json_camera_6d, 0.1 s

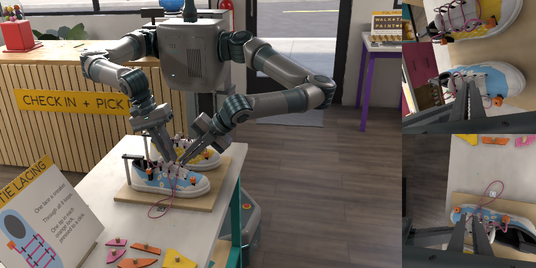R -96 74 1224, 39 87 30, -87 25 42, 15. L -55 83 1271, -63 61 48, 73 67 11, 5. Base. Camera 1574, -6 -90 -43
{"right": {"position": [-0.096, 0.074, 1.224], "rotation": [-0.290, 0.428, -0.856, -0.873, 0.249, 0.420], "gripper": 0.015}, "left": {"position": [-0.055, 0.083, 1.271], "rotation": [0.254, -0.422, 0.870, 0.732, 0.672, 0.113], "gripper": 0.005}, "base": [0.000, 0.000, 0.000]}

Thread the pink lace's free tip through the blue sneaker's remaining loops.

{"right": {"position": [-0.080, 0.056, 1.238], "rotation": [-0.265, 0.430, -0.863, -0.879, 0.260, 0.399], "gripper": 0.022}, "left": {"position": [-0.051, 0.073, 1.272], "rotation": [0.240, -0.410, 0.880, 0.736, 0.668, 0.111], "gripper": 0.000}, "base": [0.000, 0.000, 0.000]}
